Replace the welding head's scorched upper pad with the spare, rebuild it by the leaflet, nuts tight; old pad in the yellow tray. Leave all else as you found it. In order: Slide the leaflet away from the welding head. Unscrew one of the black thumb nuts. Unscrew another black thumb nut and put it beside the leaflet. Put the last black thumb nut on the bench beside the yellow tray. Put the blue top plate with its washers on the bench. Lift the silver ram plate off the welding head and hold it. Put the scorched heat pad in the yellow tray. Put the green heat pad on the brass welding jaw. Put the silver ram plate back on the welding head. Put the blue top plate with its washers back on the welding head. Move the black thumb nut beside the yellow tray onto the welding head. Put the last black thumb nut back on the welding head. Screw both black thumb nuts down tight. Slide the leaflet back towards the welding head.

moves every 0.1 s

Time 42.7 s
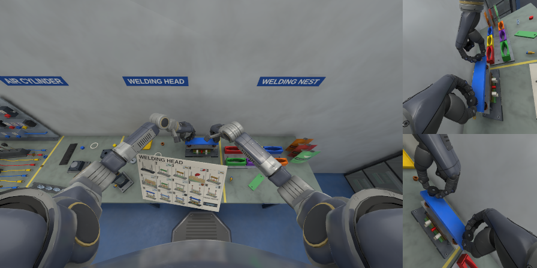C555 R520665356501600500460501592020t517530624i524565625m506566625r490540562l479539556e583623273 L481665356500600499421499439020t513470624i524435625m506435625r491460560l479460554e413615280 E500554

R501499499500453501500r500500497l500500498 L502499498501454500500
R501499499500454501500 L501499499501454500500r500499498l500499498
R501499500500454500500r500500497l500500498 L501499499500454501500
R501499500500453500500 L501499499500453501500
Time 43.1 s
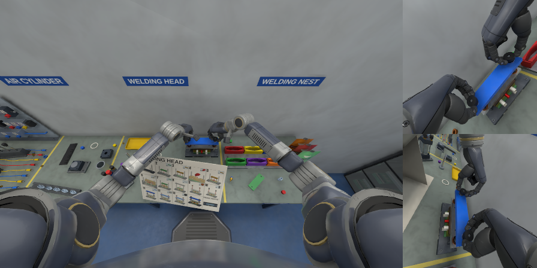C555 R521665356501600500410501544020t516530624i524564625m507566625r491540559l479540554e589612284 L481665356500600499479499402020t514471624i524435625m506436625r490460558l479459552e423624273 E500554

R501499500499451501500t499509498i499496499m500495499 L501499499501451501500t502491498i499505499m500504499e530503514
R501499500499448501500t500502500i500499500m500499500r500500501l500500501 L501499500501448501500t500498500i500501500m500501500
R500499500500463501500t500499500i500501500m500501500 L501499500501463501500t500501500i500499500m500499500r500501501l500500501
R500499499500505500500t500498500i500502500m500502500 L501499499500504501500t500502500i500497500m500497500
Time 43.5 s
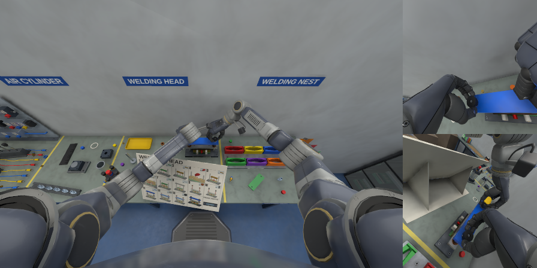C555 R521665356500600500402500478022t517528624i524565625m507566625r491540559l479540553e580603298 L482665356500600500544500410023t513473624i524434626m506435625r490460558l479459552e435625279 E500554

R500500498500539499500e524516472 L500499499500538501500e475503484
R499499496500549500500e521525463 L499499498501549500500
R499498497500548501500e509528463 L499499498500549500500
R499499500500547501500 L499499499500548500500t501500500r500500501l500501501
